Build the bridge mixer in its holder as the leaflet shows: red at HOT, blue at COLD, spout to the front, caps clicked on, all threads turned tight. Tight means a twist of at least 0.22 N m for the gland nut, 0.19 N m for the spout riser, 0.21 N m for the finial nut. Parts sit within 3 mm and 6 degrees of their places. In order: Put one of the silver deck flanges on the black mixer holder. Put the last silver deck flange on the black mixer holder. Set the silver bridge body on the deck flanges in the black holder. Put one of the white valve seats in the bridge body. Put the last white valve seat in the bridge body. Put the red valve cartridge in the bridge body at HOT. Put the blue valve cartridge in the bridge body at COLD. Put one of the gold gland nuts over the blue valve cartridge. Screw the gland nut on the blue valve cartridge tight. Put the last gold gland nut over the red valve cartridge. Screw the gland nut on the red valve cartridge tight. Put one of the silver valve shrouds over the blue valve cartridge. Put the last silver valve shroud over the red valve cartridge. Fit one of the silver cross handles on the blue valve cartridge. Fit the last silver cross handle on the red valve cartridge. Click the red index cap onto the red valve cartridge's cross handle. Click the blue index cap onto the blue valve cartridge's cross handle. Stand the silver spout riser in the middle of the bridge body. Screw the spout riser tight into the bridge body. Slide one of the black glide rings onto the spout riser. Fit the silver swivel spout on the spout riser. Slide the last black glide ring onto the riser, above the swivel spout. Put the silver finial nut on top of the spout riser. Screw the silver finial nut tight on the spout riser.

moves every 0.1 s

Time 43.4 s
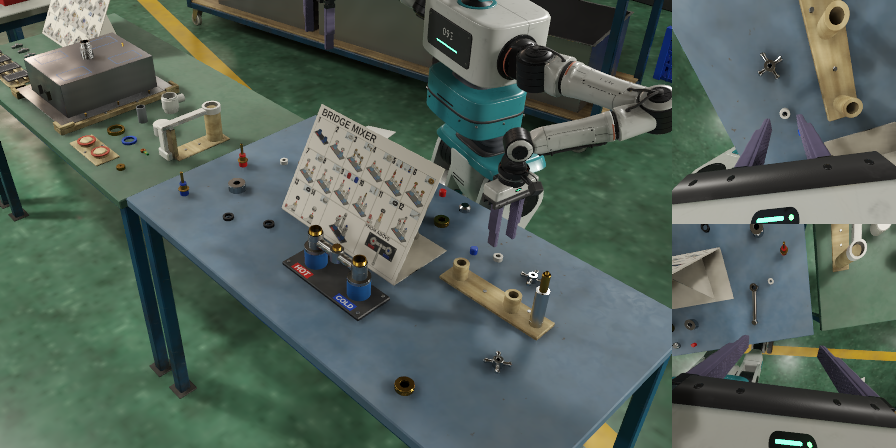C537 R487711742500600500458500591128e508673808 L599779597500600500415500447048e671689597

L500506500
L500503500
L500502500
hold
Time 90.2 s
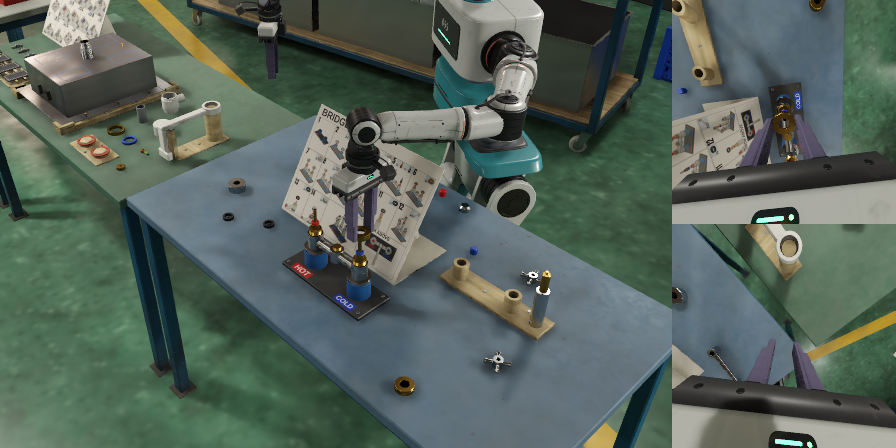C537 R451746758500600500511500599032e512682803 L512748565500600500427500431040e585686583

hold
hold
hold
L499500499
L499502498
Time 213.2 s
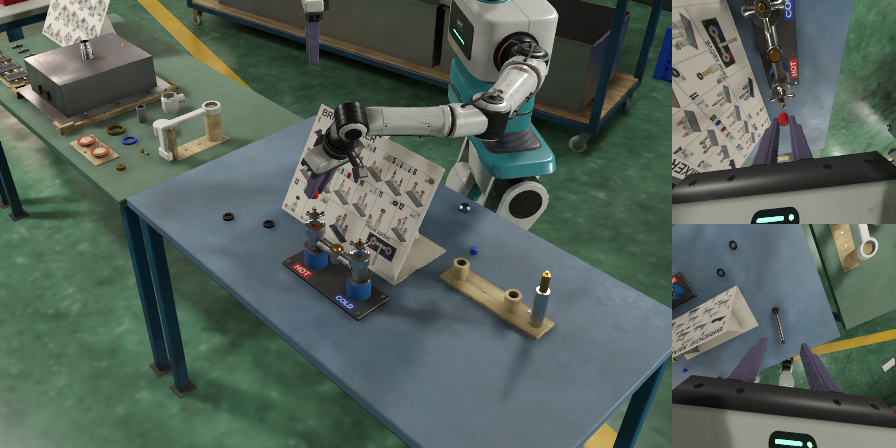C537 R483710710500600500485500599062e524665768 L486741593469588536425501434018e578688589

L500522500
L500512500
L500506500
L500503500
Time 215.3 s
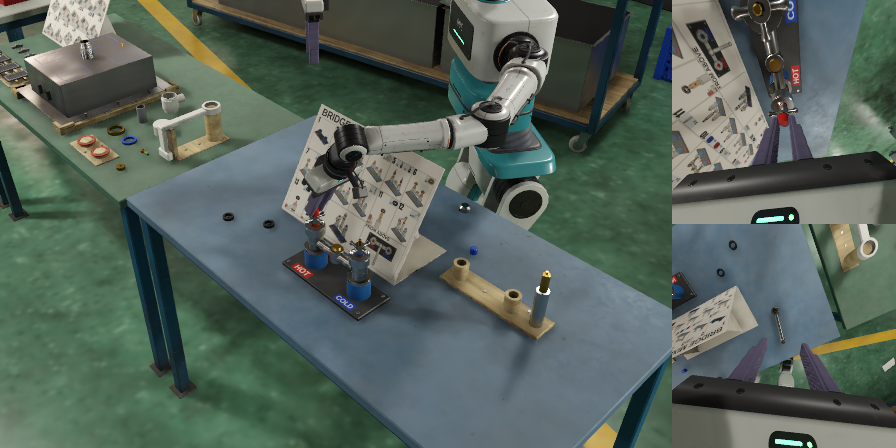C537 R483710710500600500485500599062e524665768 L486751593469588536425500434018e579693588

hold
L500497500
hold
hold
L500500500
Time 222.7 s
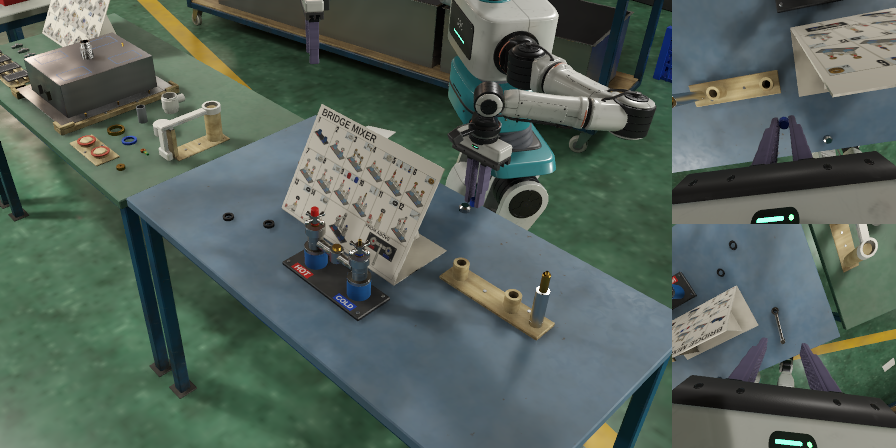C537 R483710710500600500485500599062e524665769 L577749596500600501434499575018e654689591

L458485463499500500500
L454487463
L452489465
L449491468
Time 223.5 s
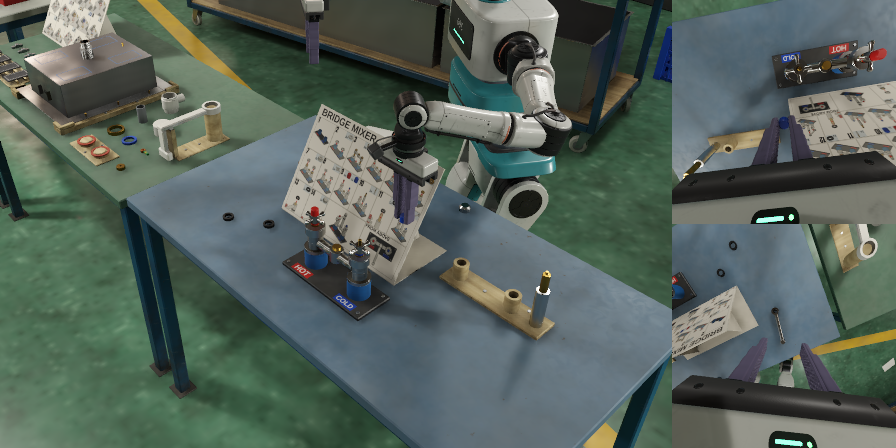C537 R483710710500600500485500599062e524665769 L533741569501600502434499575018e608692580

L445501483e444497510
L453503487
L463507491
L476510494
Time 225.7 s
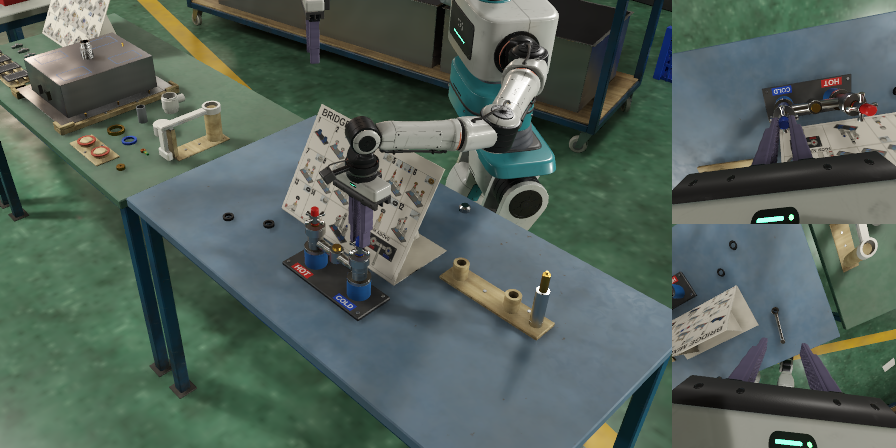C537 R483710710500600500485500599062e525665768 L512752564500600500434500575018e583695586

L499504500
L499501500
L499499500
L499498500
L499497500
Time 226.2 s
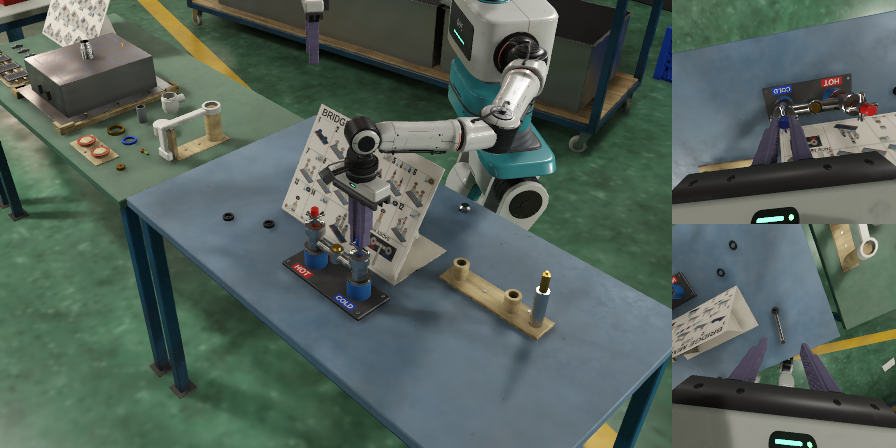C537 R483710710500600500485500599062e525665768 L512752564500600500434500575018e583695586

hold
hold
hold
L500499500
hold
hold
hold
L500500500
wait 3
L500500500500500500514
hold
hold
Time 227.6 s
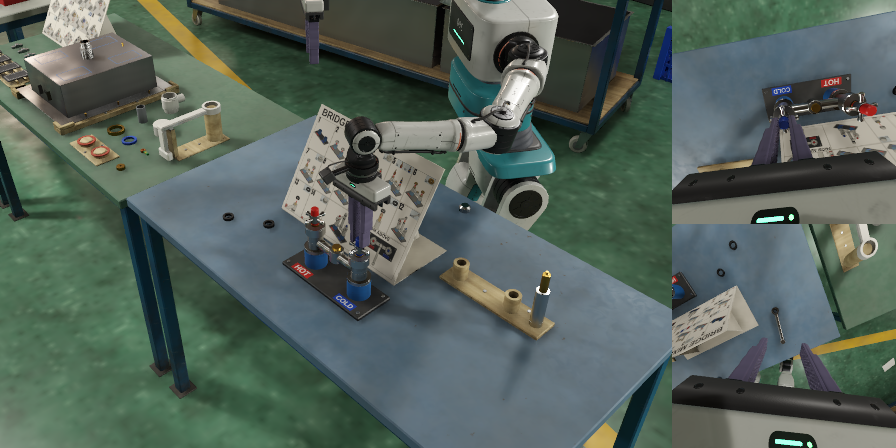C537 R483710710500600500485500599062e525665768 L512752564500600500434500575018e583695586

hold
hold
hold
L500498500
L501488500
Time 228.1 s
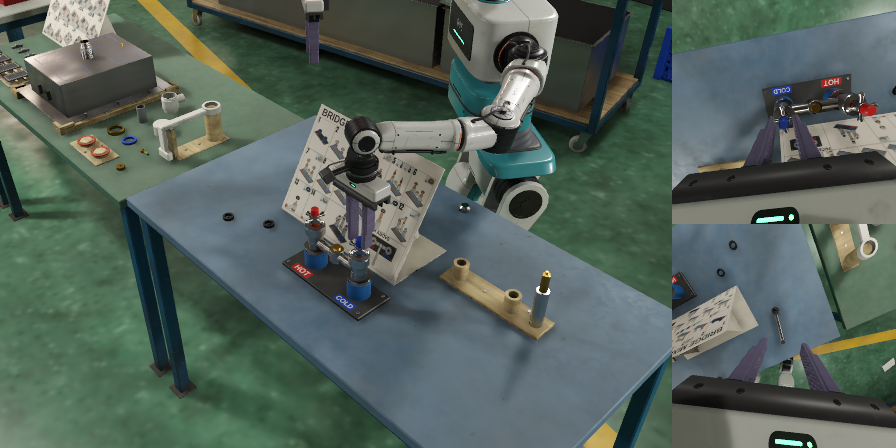C537 R483710710500600500485500599062e525665768 L512752564500600500434500575032e583694586

L503480499500498500500
L510482498500491500500
L519489496500483500500
L528494493500475500500
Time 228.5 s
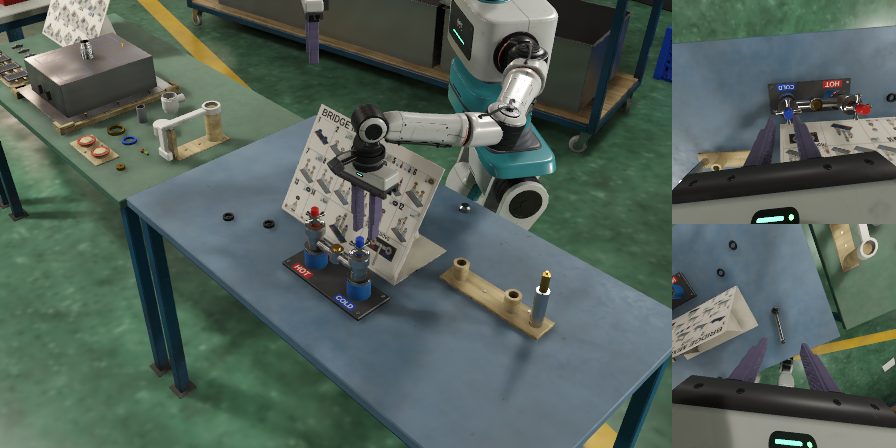C537 R483710710500600500485500599062e525665768 L516745563500600500424500565032e587692585

L536496491500469500505
L543497490501467500500
L549498488501467500509
L555499487501466499500
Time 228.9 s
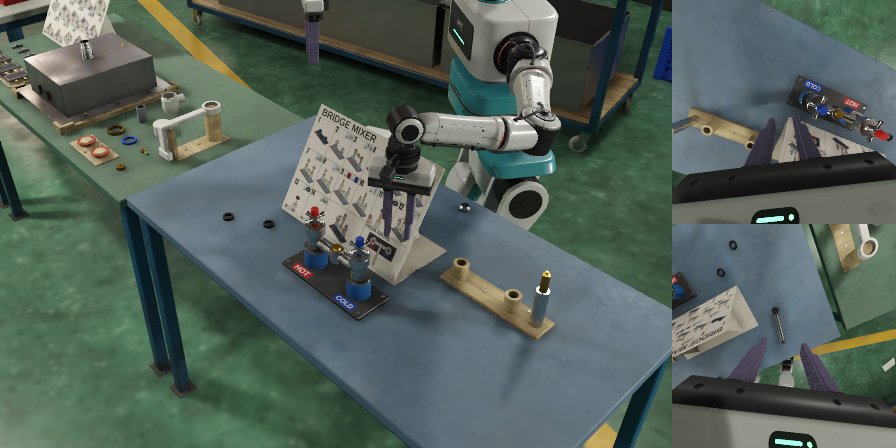C537 R483710710500600500485500599062e525665768 L535744558499600499402499522032e605693580

L558500487501466499512
L559502486500468500500
L559502485500468500504
L559503485501468500500
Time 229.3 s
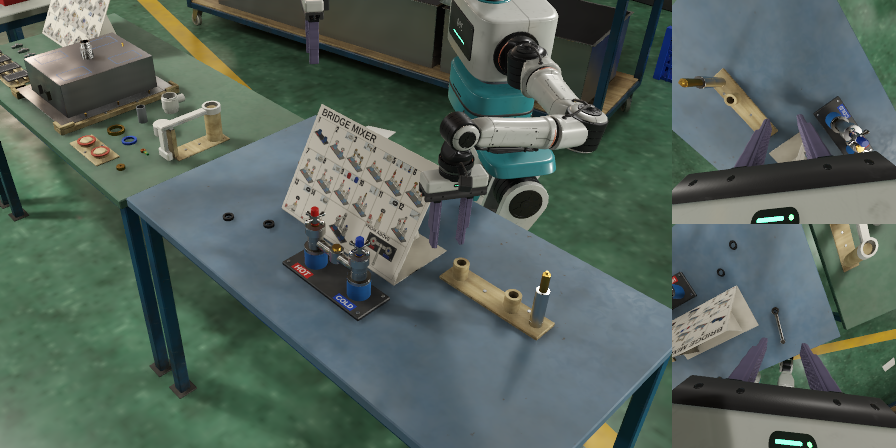C537 R483710710500600500485500599062e525665768 L561744552499600499404499472048e629690581

L559503486501468500504e545498512
L559504486501468499500
L557504486501467499500
L553504487500467499500
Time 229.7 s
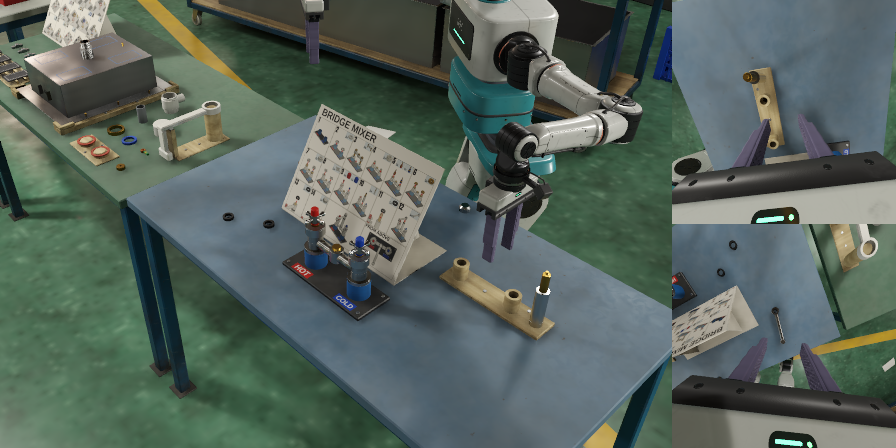C537 R483710710500600500485500599062e525665768 L586746545500600500430500429052e648689588

L547504489500468500500e526500514
L539503491500468500500
L532503492500470500503
L525502494500477499500
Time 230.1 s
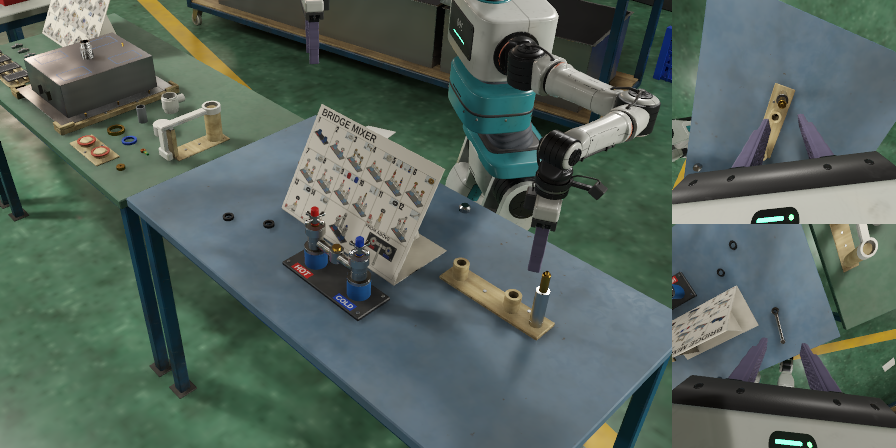C537 R483710710500600500485500599062e525665768 L604747541499600500471500404052e658689593

L518502496500485499500
L509503497500493500500
L503504499
L500503500
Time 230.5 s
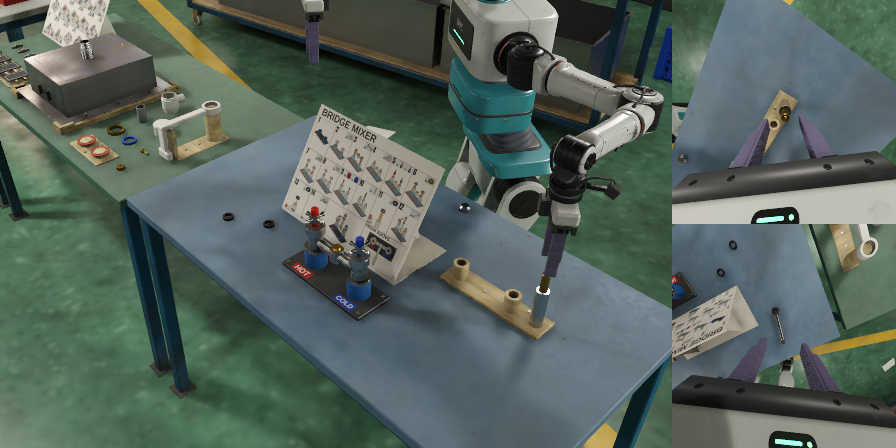C537 R483710710500600500485500599062e525665768 L609749540500600500485500401055e660688595

hold
L500500500
hold
hold
L500506500
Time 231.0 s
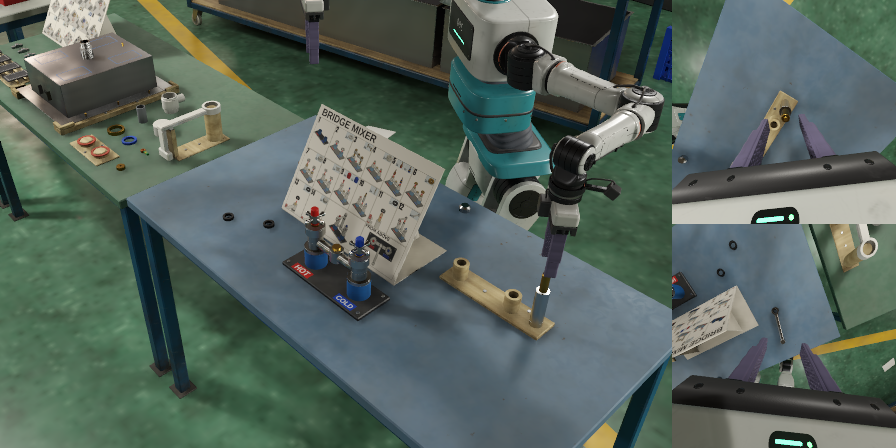C537 R483710710500600500485500599062e525665768 L609749540500600500485500401055e660688595

L500514499
L499523499e501508500
L499529499
L499532499
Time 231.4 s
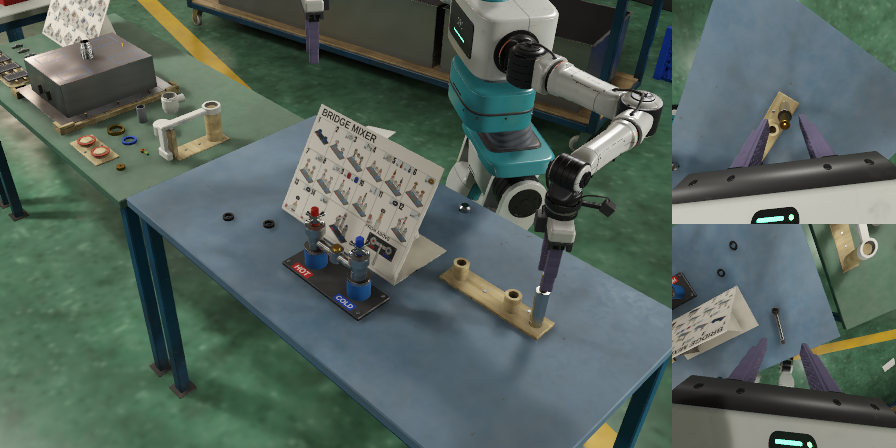C537 R483710710500600500485500599062e524664769 L609760539500600500485500401055e660690595

L500532499
L500524499
L500516499499500500463
L500509500
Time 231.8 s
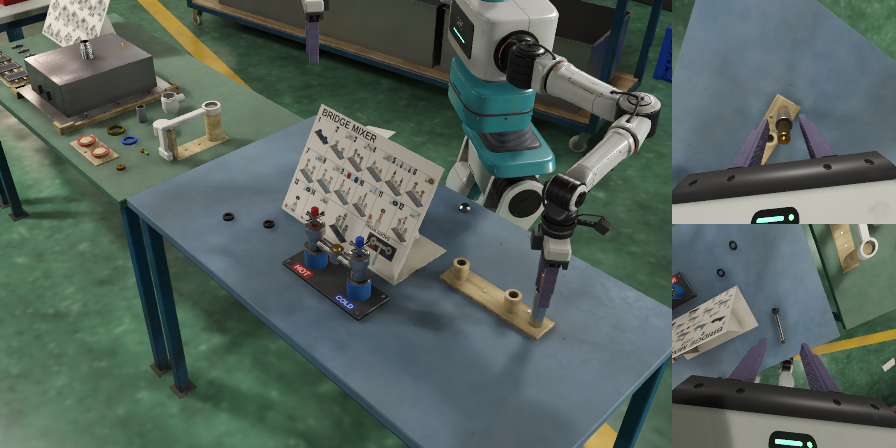C537 R483710710500600500485500599062e524664769 L609770539500600500485500401055e659691594

L500503500500500500500
hold
L500500500
hold
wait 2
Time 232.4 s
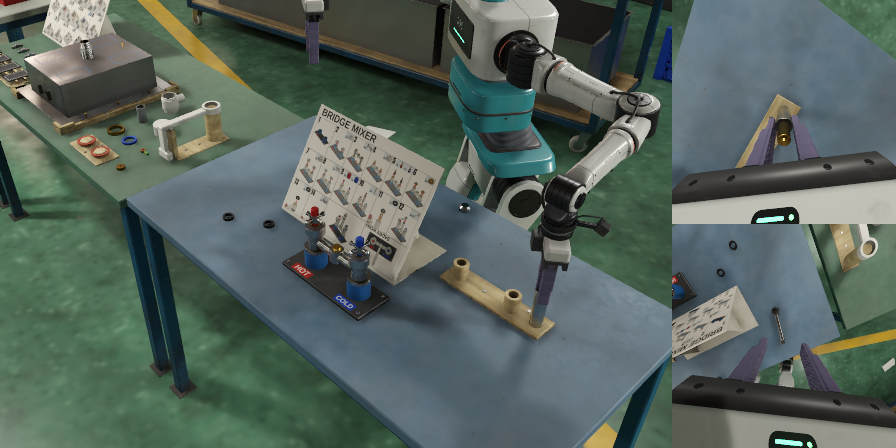C537 R483710710500600500485500599062e524664769 L609770539500600500485500401029e659691594

hold
L500489500e503503501
Re501501499 L499478500e502500502
L498473502e501496501
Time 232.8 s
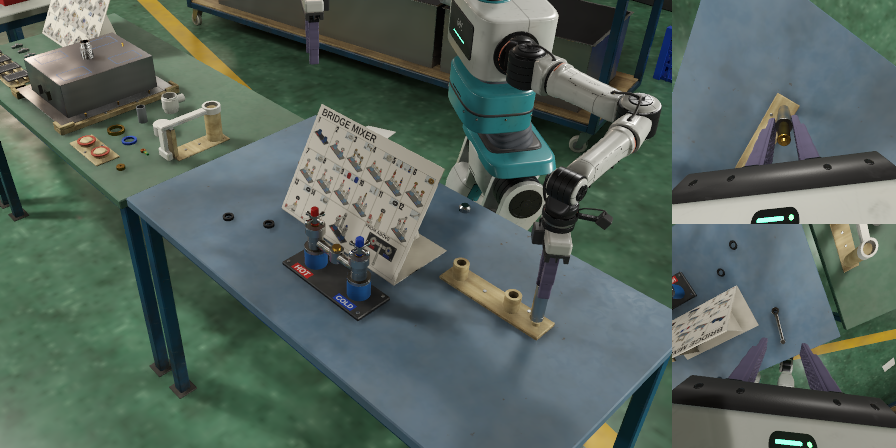C537 R483710710500600500485500599062e525665769 L609764539500600500485500401029e659692594

L497472504500498500500e501495501
L491478509500491500500e501497501
L485485515500482500500
L479487520500474500500
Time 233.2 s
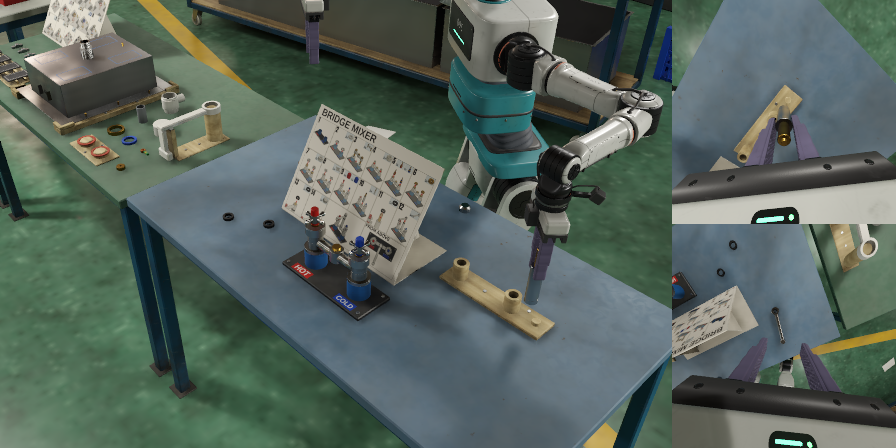C537 R483710710500600500485500599062e525665768 L604756544500600500505500400029e660690595

L473487525500469500500
L466487529500467500500e493500495
L461487531501467501500e487502491
L456487532501467501500e480502487
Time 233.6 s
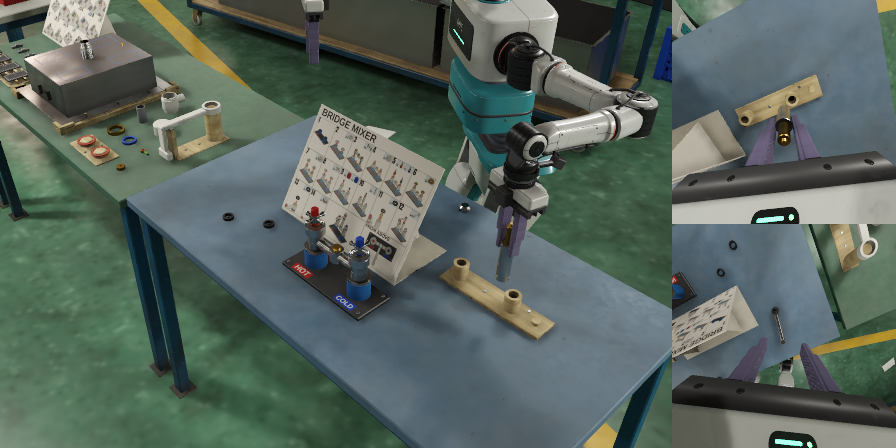C537 R483710710500600500485500599062e525665768 L589750557500600500552500414029e656689592

L453487532500467500500
L449487530500467500500
L447489527501467501500
L445490524500467501500
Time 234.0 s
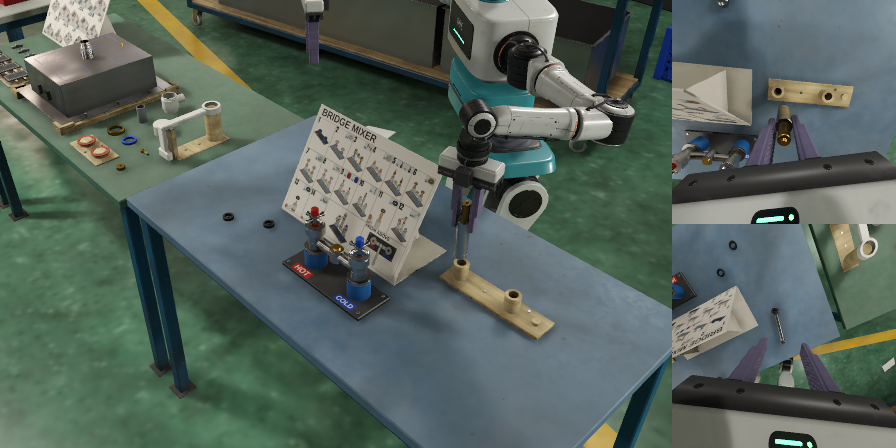C537 R483710710500600500485500599062e525664769 L566745570500600500586500450029e641689585

L444490522500467500500
L442490518500468501500
L441491514500468501500
L442493511500467501500
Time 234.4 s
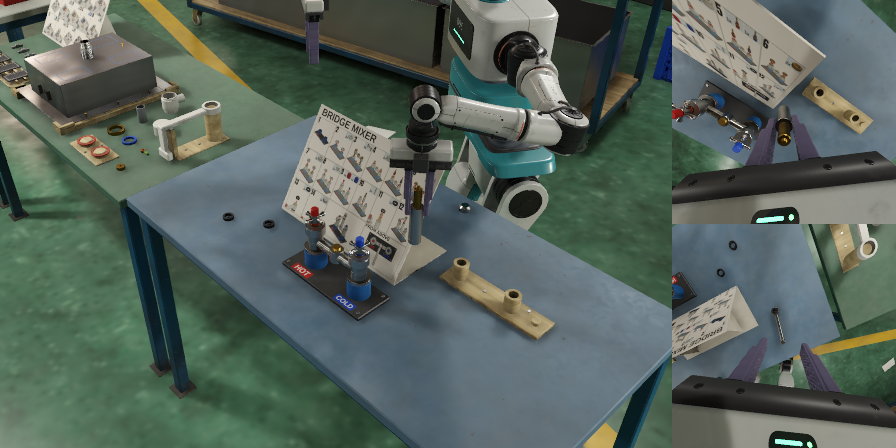C537 R483710710500600500485500599062e525664769 L540741577500600501600500497029e616691580

L442494508499467501500
L444495505499467500500
Re501500500 L446496502500466501500e447497512
L452498500499467501500
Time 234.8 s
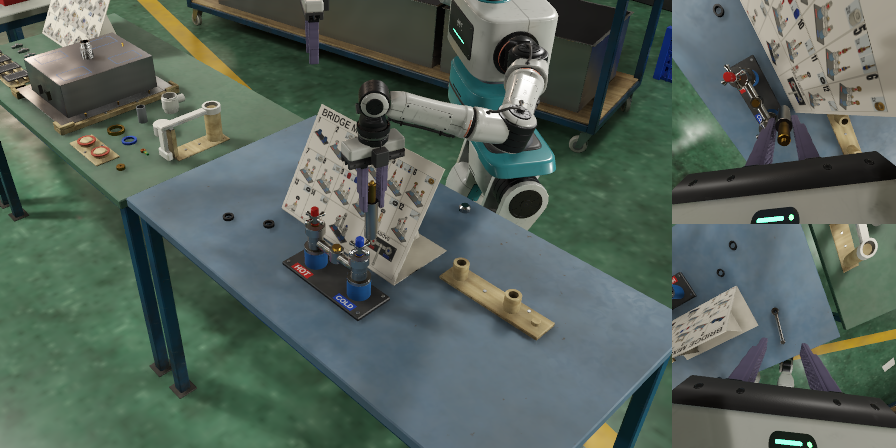C537 R483710710500600500485500599062e525664769 L516740579501600501589499546029e590692583

L458498497499468501500
L465501497499469501500
L472503496499471501500
L480506496499482501500
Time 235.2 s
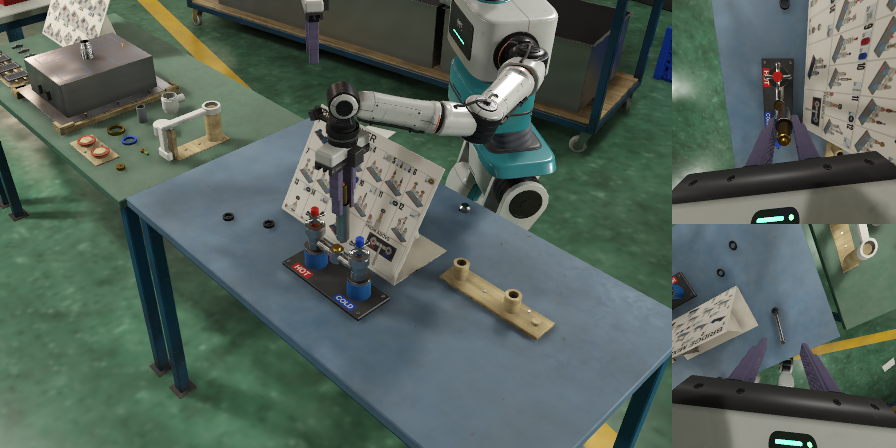C537 R483710710500600500485500599062e525664768 L501741579500600501560499580029e574691591

L488509497
L495508498499499500500
L498504499
L500502500
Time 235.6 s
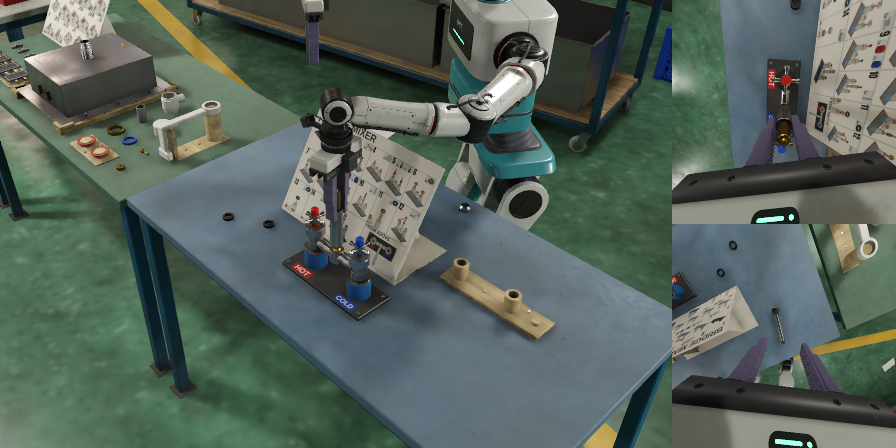C537 R483710710500600500485500599062e525664768 L499744578500600500559500581029e571692593

hold
hold
hold
L500504500
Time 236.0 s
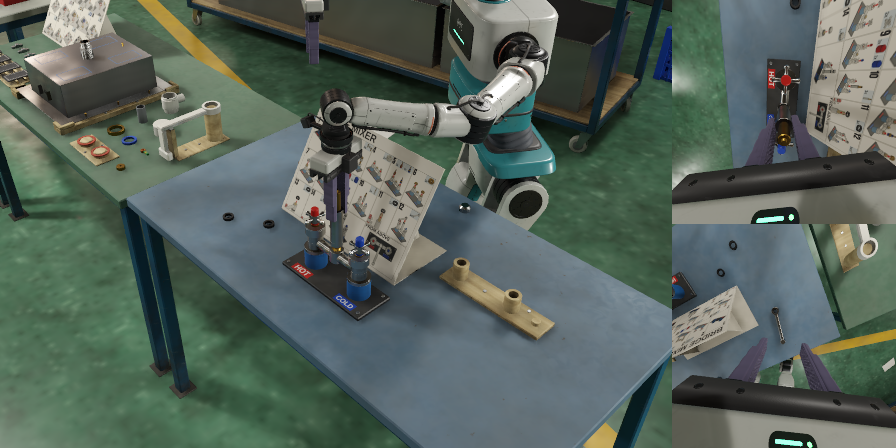C537 R483710710500600500485500599062e525664768 L499745578500600500559500581029e571692593

L500508500
hold
L500502500
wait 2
L500502500500523500500
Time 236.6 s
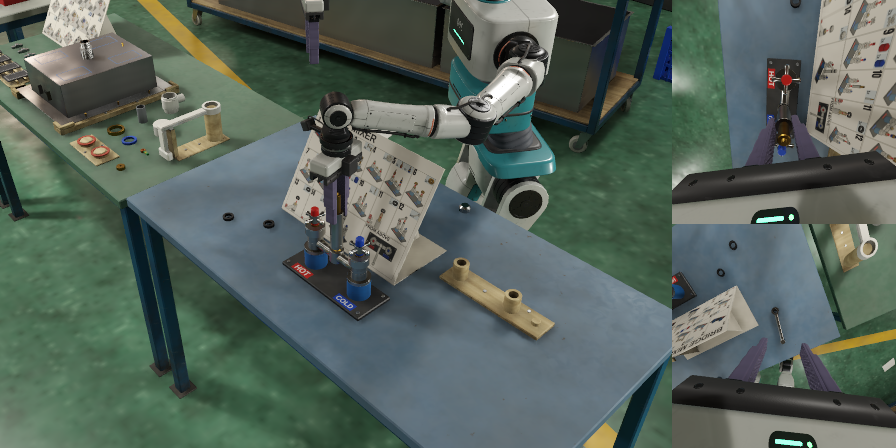C537 R483710710500600500485500599062e525664768 L499746578500600500559500581029e571693593

L500502500500546500500
L500502500500554500500
L500502500500555500500
L500502500500555500500
